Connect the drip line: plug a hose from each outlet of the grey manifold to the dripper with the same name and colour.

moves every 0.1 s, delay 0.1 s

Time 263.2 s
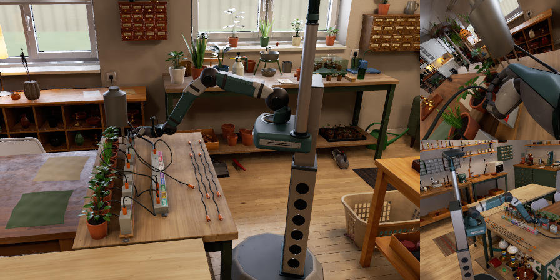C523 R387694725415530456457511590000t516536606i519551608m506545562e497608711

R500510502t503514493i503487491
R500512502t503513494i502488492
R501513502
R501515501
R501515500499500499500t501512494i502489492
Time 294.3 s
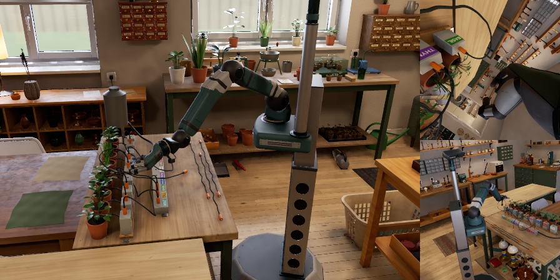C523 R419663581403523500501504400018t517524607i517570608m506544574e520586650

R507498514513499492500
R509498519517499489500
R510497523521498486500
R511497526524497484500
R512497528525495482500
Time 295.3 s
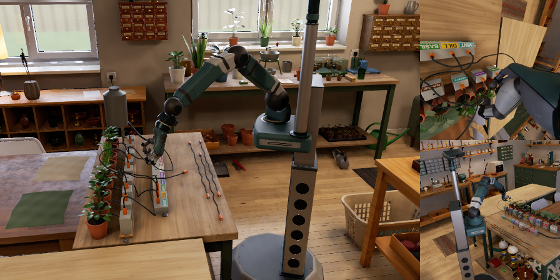C523 R430663604422561518531561427018t517524607i517570608m506544574e525573659

R519498548519494476500
R522499554518495475500
R524499557516495474500
R524499559514496474500
R524501559512498474500
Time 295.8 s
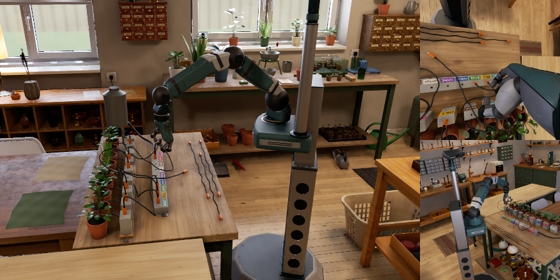C523 R442663630450580534565561454018t517524607i517570608m506544574e521575663

R525505558509499475500
R525511557507501477500
R525518555505504480500
R523528551504505483500
R520539545502504485500
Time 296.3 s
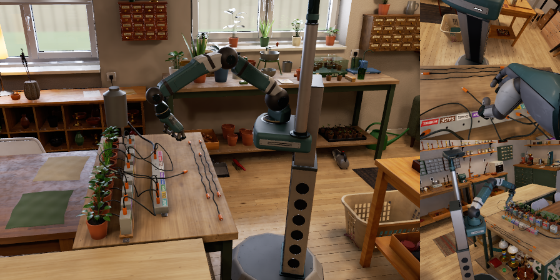C523 R456667661485588546586535462018t517524607i517570608m506544574e515577672

R513552530501502485500
R507559516501500486500
R503561506501498487500
R501558502500497489500
R500552501500497490500
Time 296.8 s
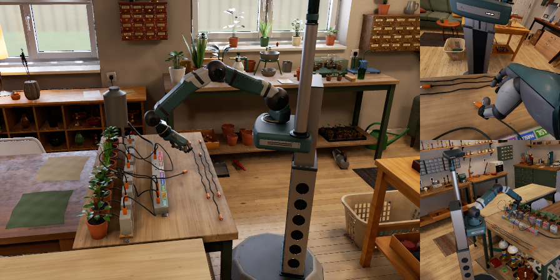C523 R463696676511587548592510462018t517524607i517570608m506544574e500601676

R499544501499498492500
R500537501499498493500
R500530500500499495500
R500523500500499496500
R500517500
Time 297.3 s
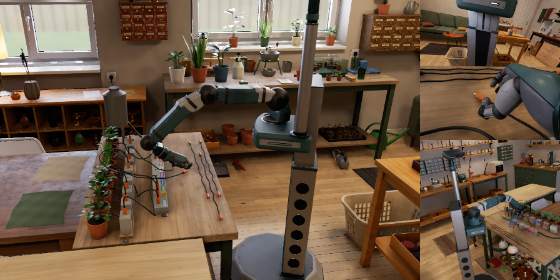C523 R464717676521585549593497464018t517524607i517570608m506544574e495625675

R500509500500499499500
hold
R500500500500500500500
hold
R500501500t500505500i500495500
R501508501
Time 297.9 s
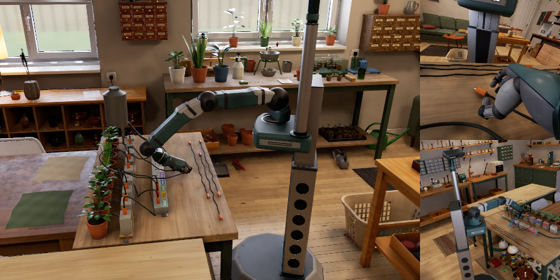C523 R464720676522585548594495465018t517524607i517570608m506544574e495628675

R501514501i500495500
R500513501i501495500
R500507500t500501500i500495500
R500502500t501502500i501495500
Rt500503500i500495500
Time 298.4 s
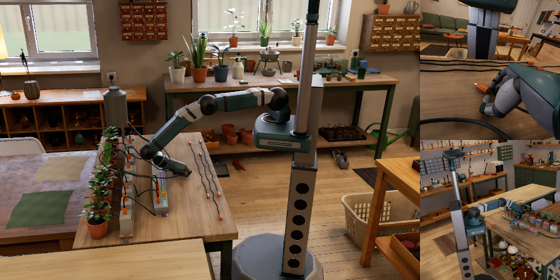C523 R464725677523585548593495465009t518529606i518563608m506544574e495632675

Rt500504500i501495500
Ri501495500
Rt500504500i501495500
Ri500495500
Rt499503500i500495500
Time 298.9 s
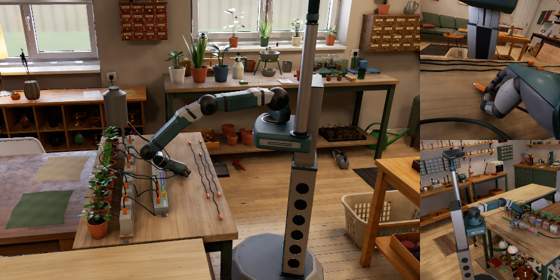C523 R464725677522585548593495465001t518533606i519556608m506544574e495632675

Rt499501500i500495499
Rt500501499i501497498
Rt501509495i502491494m500500497
Rt501513493i503488492
Rt500508497i501493496m500500497
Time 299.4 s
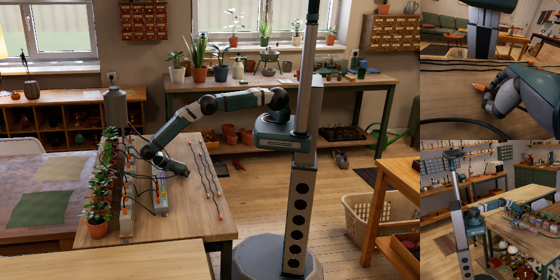C523 R464725677522585548593495465000t518536606i519551607m506544574e495632675

Rt500508496i501493496m500500497
Rt501510495i502491494m500500497
Rt502512494i501490493m500500497
Rt502514493i502488492m500500497
Rt503515491i503486490m500500497
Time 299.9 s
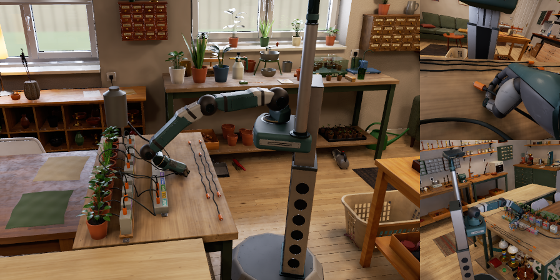C523 R464725677522585548593495465000t517539605i520548606m506544568e495632675

Rt503516490i503485489m500500497
Rt503517490m500500497
hold
Ri503485488m500501498
hold
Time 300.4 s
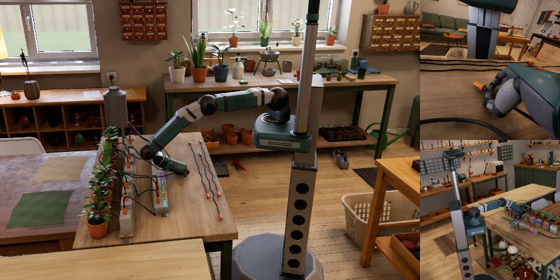C523 R464725677522585548593495465000t517539606i520548607m506544564e495632675

Rm500501499
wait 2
Rt503515491i503487490m500500501
R500499500t501505497i500499496m500499504
Rt500491501i498515500m500497506
R500498500t500486501i497521500m500499509
R500495500t500486502m500500507
R500492501t500490502i499509501
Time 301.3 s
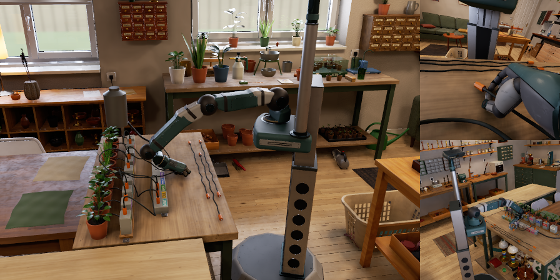C523 R464725677522585548594495465003t517533606i518561607m506543569e495632675

R499489501t500496500m500501503
R500490500t500498499
R500493500m500500501
hold
hold
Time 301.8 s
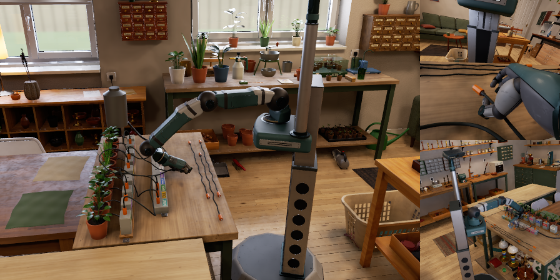C523 R464720677522585548594495465018t517524607i517570608m506544575e495627675

hold
Rt499495500i499506500
R499499500t498487507i498516511
Rt498482515i498515515
R499499501t498483515
